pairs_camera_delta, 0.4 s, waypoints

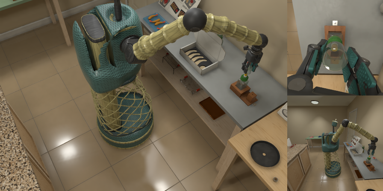R 675 -175 1783, 2 60 80, 96 -23 15, 44. Base. Camera 1569, -2 -60 -80

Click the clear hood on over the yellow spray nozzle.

position x=-1 y=+13 z=+19 grip=-10 | base forward=+0 left=+0 turn_left=+0.0
